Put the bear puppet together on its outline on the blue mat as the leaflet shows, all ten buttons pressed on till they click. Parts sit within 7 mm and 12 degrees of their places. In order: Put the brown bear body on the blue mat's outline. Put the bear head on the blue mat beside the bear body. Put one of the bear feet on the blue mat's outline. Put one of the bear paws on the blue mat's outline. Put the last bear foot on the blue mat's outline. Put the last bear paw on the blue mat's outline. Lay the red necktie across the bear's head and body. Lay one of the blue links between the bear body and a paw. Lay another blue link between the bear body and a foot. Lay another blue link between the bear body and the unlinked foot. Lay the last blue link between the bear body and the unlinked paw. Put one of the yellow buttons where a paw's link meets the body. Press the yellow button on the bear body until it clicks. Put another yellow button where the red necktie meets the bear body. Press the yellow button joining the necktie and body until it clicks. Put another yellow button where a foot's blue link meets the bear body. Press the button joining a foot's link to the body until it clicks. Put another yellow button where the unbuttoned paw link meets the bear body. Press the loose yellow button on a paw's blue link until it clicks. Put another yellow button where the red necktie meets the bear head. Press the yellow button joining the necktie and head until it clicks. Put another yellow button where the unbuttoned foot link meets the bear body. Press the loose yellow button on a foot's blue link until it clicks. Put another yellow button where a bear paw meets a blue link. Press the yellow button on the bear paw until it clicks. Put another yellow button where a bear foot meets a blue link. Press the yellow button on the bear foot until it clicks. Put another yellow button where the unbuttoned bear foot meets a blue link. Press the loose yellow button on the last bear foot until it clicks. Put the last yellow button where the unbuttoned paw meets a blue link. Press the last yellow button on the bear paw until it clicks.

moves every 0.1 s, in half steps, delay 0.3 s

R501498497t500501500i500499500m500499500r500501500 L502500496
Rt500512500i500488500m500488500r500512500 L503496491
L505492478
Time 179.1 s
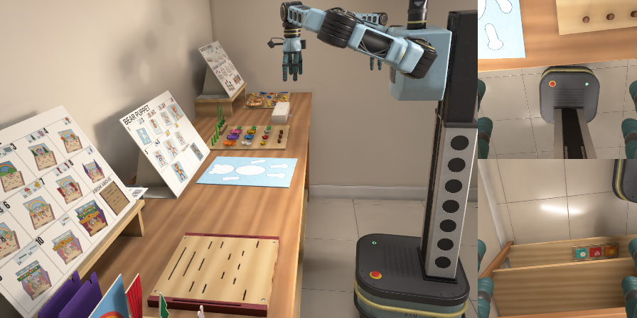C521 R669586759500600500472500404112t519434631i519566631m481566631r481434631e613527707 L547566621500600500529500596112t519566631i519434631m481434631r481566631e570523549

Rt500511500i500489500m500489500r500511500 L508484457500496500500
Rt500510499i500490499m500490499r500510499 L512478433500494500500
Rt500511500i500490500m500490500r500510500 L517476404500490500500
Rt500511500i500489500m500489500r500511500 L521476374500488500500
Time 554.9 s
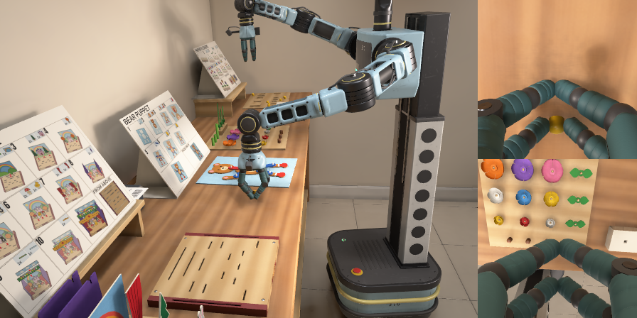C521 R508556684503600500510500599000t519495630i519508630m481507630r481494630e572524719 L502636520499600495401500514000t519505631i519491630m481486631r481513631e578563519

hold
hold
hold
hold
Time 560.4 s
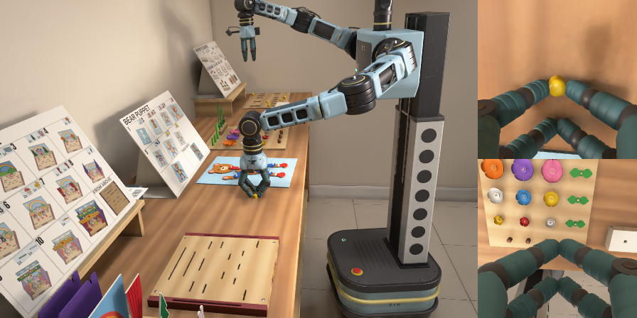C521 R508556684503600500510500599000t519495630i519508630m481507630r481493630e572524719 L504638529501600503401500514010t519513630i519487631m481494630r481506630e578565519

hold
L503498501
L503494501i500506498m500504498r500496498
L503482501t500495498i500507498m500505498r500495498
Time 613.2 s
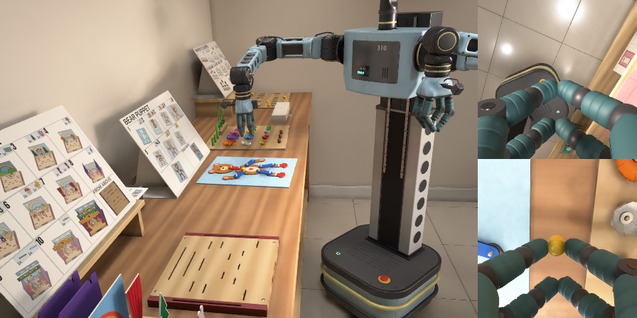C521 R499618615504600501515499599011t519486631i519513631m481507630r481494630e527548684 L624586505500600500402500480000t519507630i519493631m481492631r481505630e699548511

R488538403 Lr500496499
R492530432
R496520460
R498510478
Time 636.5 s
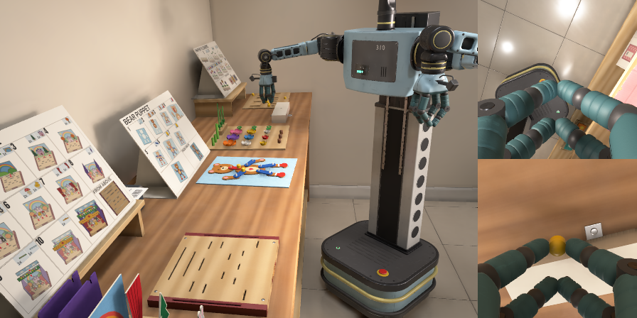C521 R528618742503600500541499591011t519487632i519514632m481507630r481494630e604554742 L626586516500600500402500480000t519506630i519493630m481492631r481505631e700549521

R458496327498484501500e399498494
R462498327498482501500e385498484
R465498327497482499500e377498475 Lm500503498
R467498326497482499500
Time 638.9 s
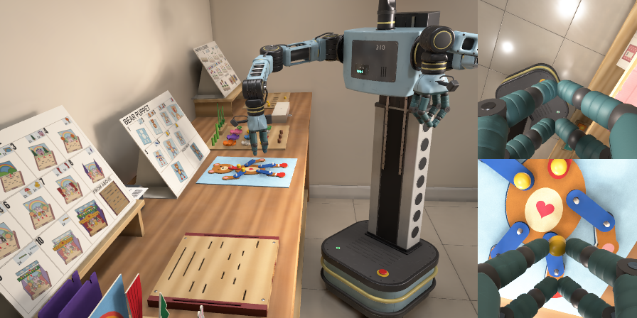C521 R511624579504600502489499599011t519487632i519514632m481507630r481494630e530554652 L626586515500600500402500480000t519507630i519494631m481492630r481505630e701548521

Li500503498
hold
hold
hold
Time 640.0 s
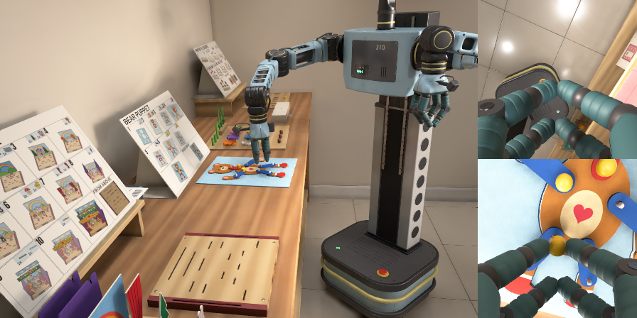C521 R511628571503600501489500599011t519487632i519514632m481507630r481494630e534557642 L626586515500600500402500480000t519506630i519493630m481492630r481505630e701548521

hold
R503502501
R506504498
R508508497500498500500
R508510497
R506512498
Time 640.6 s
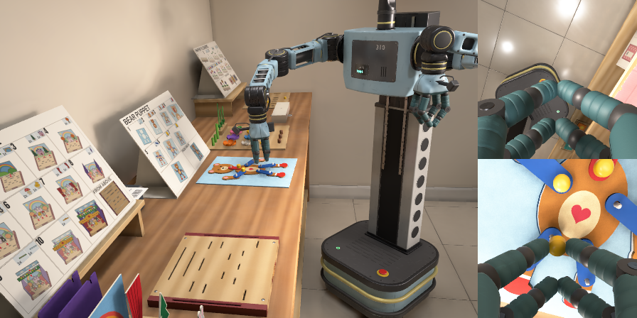C521 R511628572503600501489500599011t519487632i519514632m481507630r481494630e534557643 L626586515500600500402500480000t519506630i519493630m481492630r481505630e701548521

R504512500
R503514501
R503514501
R504514502
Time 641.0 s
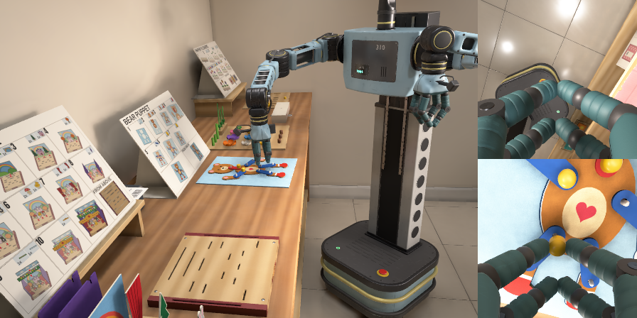C521 R512629571503600501488500599011t519487632i519514632m481507630r481494630e535558642 L626586515500600500402500480000t519506630i519493630m481492630r481505630e701548521

R502514503
R502514503
R502512503 Li500504499
R501510502
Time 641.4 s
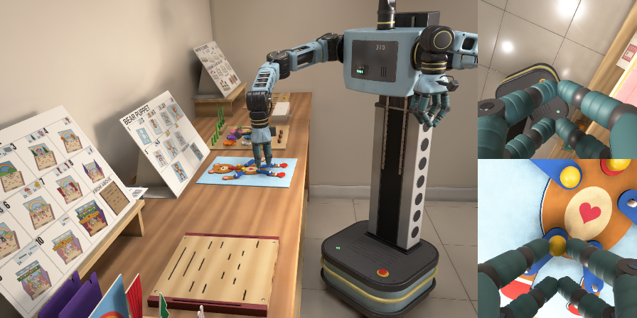C521 R512632570503600501488500599011t519487632i519514632m481507630r481494630e535559641 L626586515500600500402500480000t519506630i519493630m481492630r481505630e701548521

R499508503
R499506503
hold
hold
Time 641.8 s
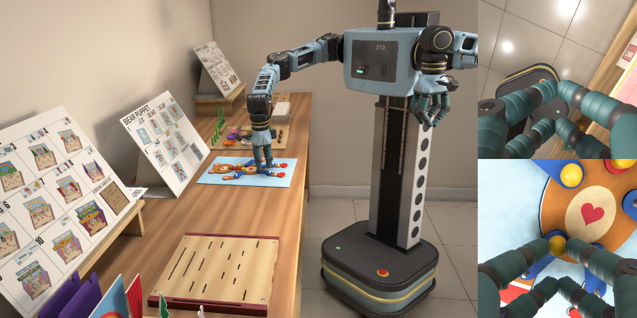C521 R513634571503600501488500599011t519487632i519514632m481507630r481494630e536560641 L626586515500600500402500480000t519506630i519493630m481492630r481505630e701548521

hold
Rt500502499i500495498m500498499r500503499
R500498504t500501500i500499500m500499500r500501500
R500492504t500498500i500502500m500502500r500498500
R500488504t500496500i500504500m500504500r500496500
R500482504t500493500i500507500m500509500r500490500
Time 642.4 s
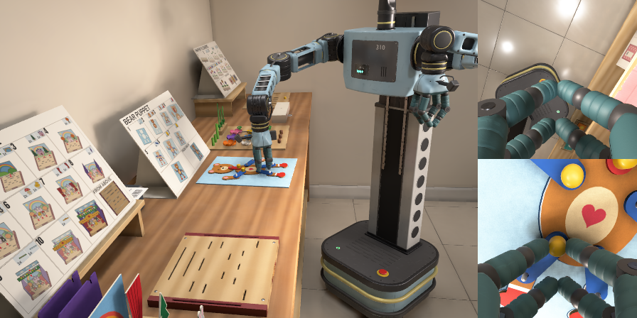C521 R513635571503600501488500599011t519486632i519514632m481507630r481494631e536561640 L627586515500600500402500480000t519507630i519493631m481492630r481505630e701548521

R500480504t500495499i500505499m500509500
Rt500499499i500501499r500492500
hold
R501496502
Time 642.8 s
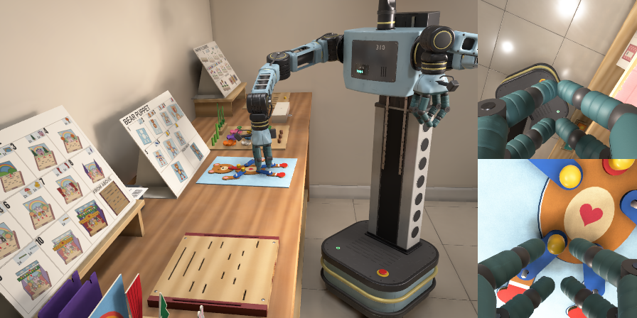C521 R512633571503600501488500599021t519481632i519518632m481512631r481488631e535560641 L626586515500600500402500480000t519507630i519493631m481492630r481505630e701548521

hold
hold
Rm500501500
R502498503t500504500i500495500m500496500r500504500
R502496503
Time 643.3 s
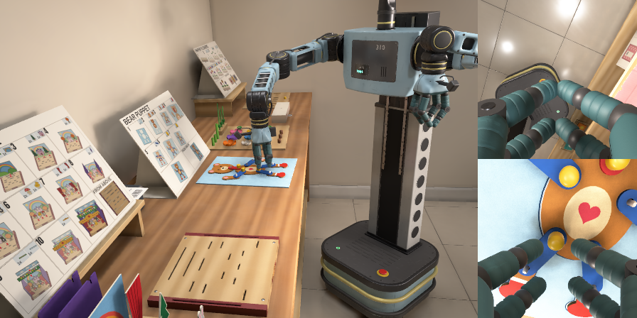C521 R512632571503600501488500599021t519481631i519519631m481517631r481482631e535559641 L626586515500600500402500480000t519507630i519493631m481492630r481505630e701548521

Rt500504500r500504500
R499498503t500504500i500495500m500496500r500504500 Li500503498
R499502503t500504500i500495500m500496500r500504500
R501508502t500504500r500504500
R502510503t500504500i500495500m500496500r500504500
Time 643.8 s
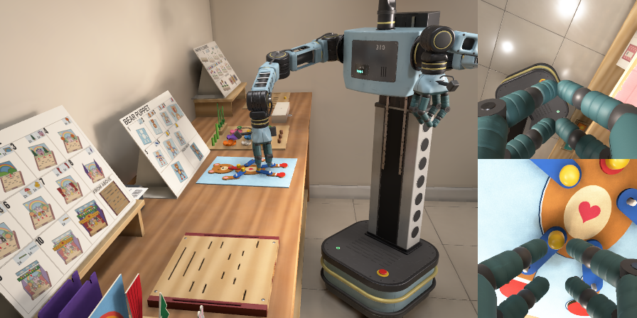C521 R513632571503600501488500599013t519485631i519514631m481514631r481485631e535559641 L626586515500600500402500480000t519507630i519493631m481492630r481505630e701548521

R502514503t500504500i500495500m500496500r500504500
R502512503t500504500i500495500r500504500
R502510503t500505500i500496500m500496500r500504500
R500510504m500496500r500504500
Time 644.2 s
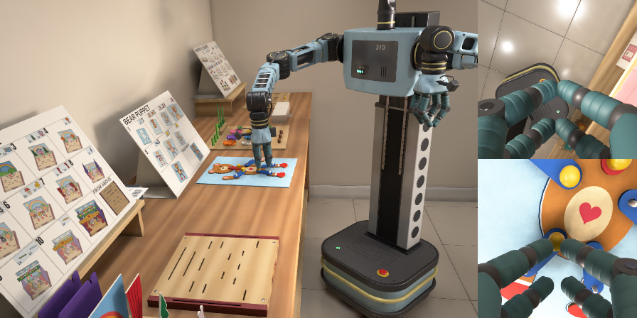C521 R512633571503600501488500599004t519490631i519510631m481510631r481490631e535560641 L626586515500600500402500480000t519506630i519493630m481492630r481505630e701548521

Rt500505498i500492497m500494498r500506498
R500504504t500510496i500484493m500487494r500513494
R500496504t500513493i500479489m500482490r500518490
R500492504m500483491 Lm500503499
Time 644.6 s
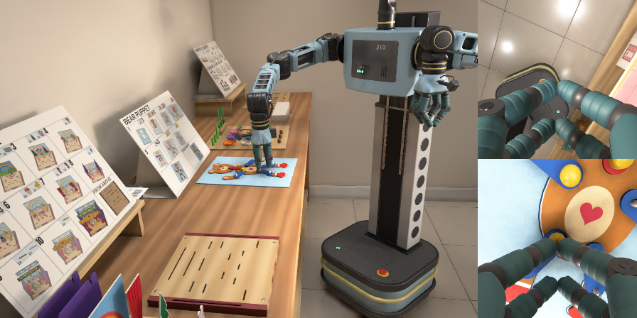C521 R513633571502600500488500599000t519492632i519508632m481507631r481493631e535560641 L627586515500600500402500480000t519506630i519493630m481492630r481505630e701548521

hold
hold
hold
hold
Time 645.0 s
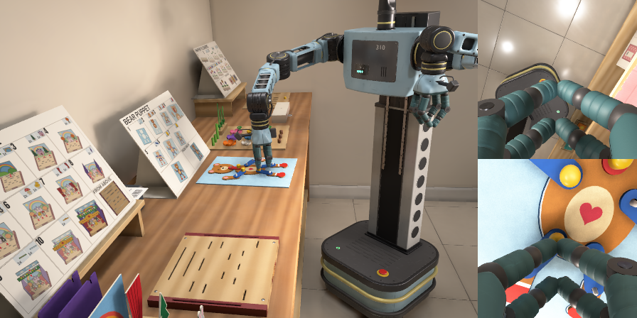C521 R512633571503600501488500599000t519493631i519507631m481505630r481495631e535560641 L626586515500600500402500480000t519506630i519493630m481492630r481505630e701548521

Rt500511495
R501498502r500516491
R501490502t500505497i500489494m500490494r500510494
R500484507t500495500i500503499m500503499r500497499
R498480530500502500500t500488500i500512500m500512500r500488500
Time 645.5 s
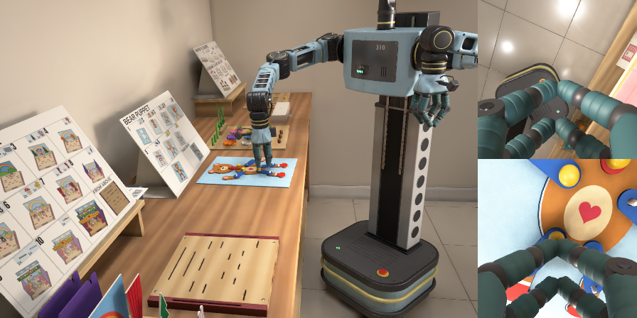C521 R512632571503600501488500599000t519494630i519505631m481505630r481495631e535559641 L626586515500600500402500480000t519506630i519493630m481492630r481505630e701548521

R496480560500508500500t500488501i500513501m500513501r500488501
R492480595500522500500i500511501e458472598
R491482627499540498500 Li500504499
R491482653499564498500t500499500
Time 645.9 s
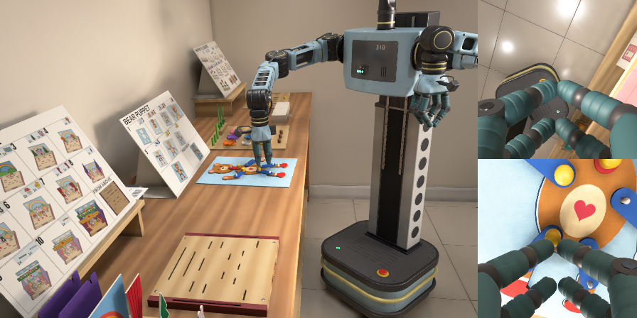C521 R512630573503600501488500599007t519487630i519510630m481511630r481489630e534558643 L627586515500600500402500480000t519506630i519493630m481492630r481505630e701548521

R494482668499582498500
R497484676501594497500
R500484678501598497500
R503490679502600496500
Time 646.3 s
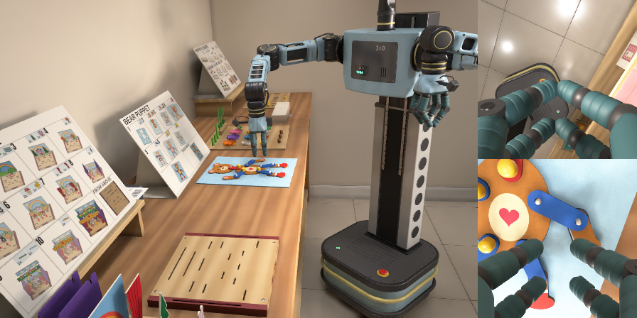C521 R510627592502600499512501599021t519481631i519518631m481518631r481482631e527554662 L626586515500600500402500480000t519507630i519493630m481492630r481505630e701549521

R504492680502600496500
R509496680502600496500
R511498680501600497500
R515500678501600497500
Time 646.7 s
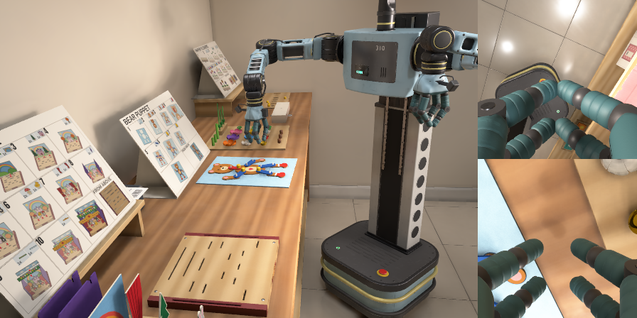C521 R510625620502600497561501579021t519481631i519519631m481519631r481482631e528551690 L626586515500600500402500480000t519507630i519493630m481492630r481505630e701549521

R518500679501600497500
R519500678503602498500
R522500678503602498500 Lm500504498
R526500678503602498500
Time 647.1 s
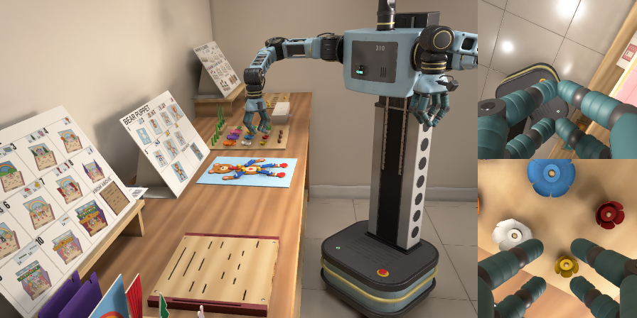C521 R511625649501600495594501535021t519481631i519519631m481519631r481482631e540552716 L626586516500600500402500480000t519507630i519493630m481492630r481505630e701549521

R529500679502600499500e645508571
R534500678502600499500
R537500676501600497500
R540502674501600497500e631506525
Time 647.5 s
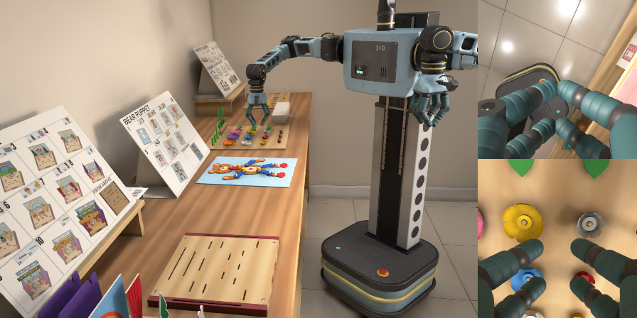C521 R514625677499600496598500480021t519481631i519519631m481519631r481482631e560553734 L626586516500600500402500480000t519507630i519493630m481492630r481505630e701549521

R541500675502602496500e621506515
R546500675503602498500
R549500676502602499500 Lm500503499
R552500673502600499500e589500495
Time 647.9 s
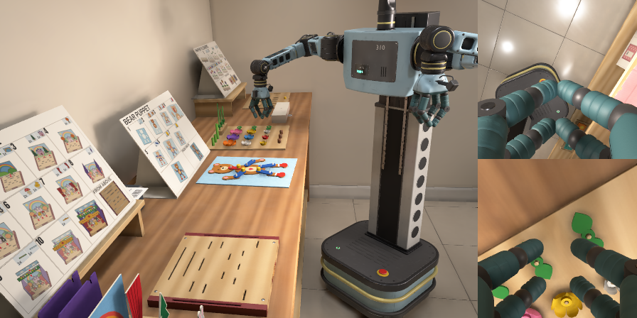C521 R519625705498600496573499431021t519481631i519519631m481519631r481482631e583553742 L626586516500600500402500480000t519507630i519493630m481492630r481505630e701548521

R554500672502600499500e571504492
R557500670503600498500e557502492
R560500671503602498500e547504491
R563498669502602499500e533506493
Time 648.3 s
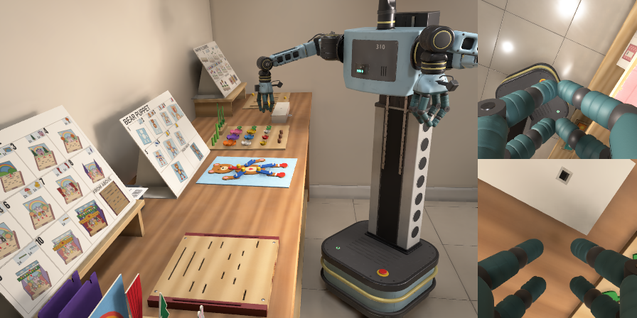C521 R526625732497600498525498403021t519481631i519519631m481519631r481482631e600554743 L626586516500600500402500480000t519507630i519493630m481492630r481505630e701548521

R566498669502602499500e518506495
R569500667502602499500e506506498
R571502666503598498500e491506501
R574502664503586498500e479508504
